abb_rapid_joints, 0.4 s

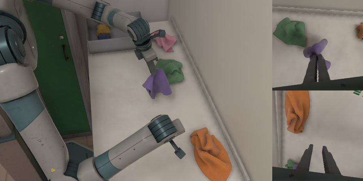R joints 7 29 8 111 52 -99 -86, 532 -353 150, 28 37 -88, -95 -5 -32, 30. L joints 55 9 -69 100 40 -106 80, 587 -35 209, 27 2 -96, 9 -100 0, 5. Torso joints 936. Base. Camera 257 -855 1029, 20 65 -73, 95 -30 -1
T_ROB_R: MoveAbsJ [6.7,28.8,8.2,110.6,52.4,-98.9,-86.1], vmax, fine, tool0;
T_ROB_R: g_MoveTo 30.4;
T_ROB_L: MoveAbsJ [54.5,8.9,-69.0,100.4,39.7,-105.6,79.7], vmax, fine, tool0;
T_ROB_L: g_MoveTo 5.2;
Set_torso [936.4];
Set_base [0.0,0.0,0.0];

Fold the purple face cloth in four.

T_ROB_L: MoveAbsJ [54.5,8.9,-69.0,100.5,39.6,-105.6,79.8], vmax, fine, tool0;
T_ROB_L: g_MoveTo 7.2;
Set_base [0.0,-0.1,0.0];
